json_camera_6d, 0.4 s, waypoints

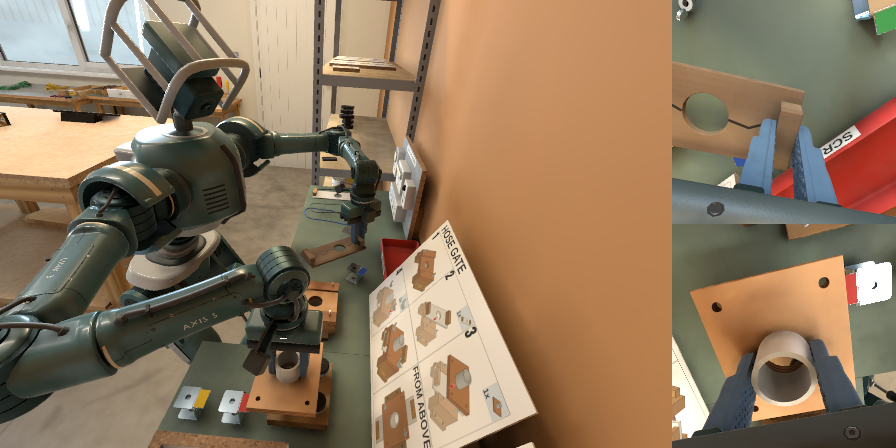R -82 244 518, -4 85 53, -100 -7 2, 43. L 65 42 894, -5 85 52, 84 -24 49, 15. Base. Camera 606, 6 -85 -53
{"right": {"position": [-0.082, 0.244, 0.518], "rotation": [-0.056, 0.528, -0.847, -0.997, -0.067, 0.024], "gripper": 0.043}, "left": {"position": [0.065, 0.042, 0.894], "rotation": [-0.542, -0.462, 0.702, 0.839, -0.244, 0.487], "gripper": 0.015}, "base": [0.000, 0.000, 0.000]}

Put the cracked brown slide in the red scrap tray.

{"right": {"position": [-0.082, 0.244, 0.518], "rotation": [-0.056, 0.528, -0.848, -0.997, -0.068, 0.024], "gripper": 0.033}, "left": {"position": [0.138, 0.026, 0.930], "rotation": [-0.870, -0.296, 0.394, 0.490, -0.434, 0.756], "gripper": 0.000}, "base": [0.000, 0.000, 0.000]}
